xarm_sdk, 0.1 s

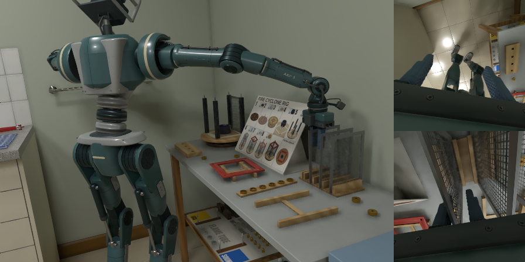R 111 -801 900, 1 0 -100, -70 -72 -1, 25. L 359 265 1166, 0 0 -100, 30 -95 0, 91. Base. Camera -1091 -924 1251, 87 43 -23, 43 -90 -8
right.set_servo_cartesian([110.9, -800.8, 900.3, -179.5, -0.3, -44.1])
right.set_gripper_position(191)
left.set_servo_cartesian([359.1, 265.4, 1165.7, -179.9, -0.2, 17.6])
left.set_gripper_position(700)
base.move(0.0, 0.0, 0.0)

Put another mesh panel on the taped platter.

right.set_servo_cartesian([109.9, -800.3, 899.9, -179.6, -0.1, -44.1])
left.set_servo_cartesian([358.9, 265.7, 1165.5, -179.9, -0.2, 17.6])
base.move(0.0, 0.1, 0.0)
